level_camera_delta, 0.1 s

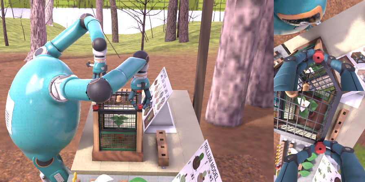R 26 670 1346, 0 100 0, 93 0 37, 18, tips 0 -17 145, 12 17 146, -12 18 146. L -181 670 1559, -1 100 0, 49 0 87, 18, tips 0 17 145, 12 -19 146, -12 -17 146. Base. Camera 974, 1 40 92, 100 -2 0

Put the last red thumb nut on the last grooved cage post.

R501501500500457500485t500526487i500478491m500477490 L500501501500457500485t500475488i500521492m500522491 B500500500
